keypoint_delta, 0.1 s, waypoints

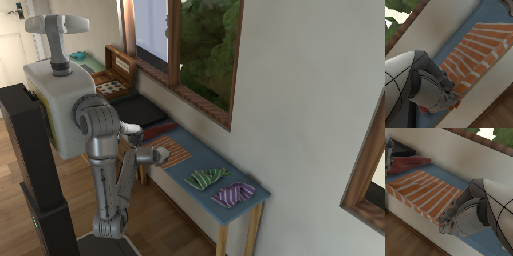R -138 1094 1312, -13 94 32, 63 -17 76, 0, tips 16 39 136, 26 52 135, 8 54 137, -11 46 60. L -258 1094 1465, 9 97 21, -89 17 -43, 0, tips 17 -40 135, 25 -53 135, 8 -53 136, -12 -46 60. Base. Camera 1137, 1 56 83, 100 -3 0

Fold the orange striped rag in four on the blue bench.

R510485506497501495503499501t502518494i498493498m498492496r500500501 L510485505t502486496i499506498m499506497 B500500500
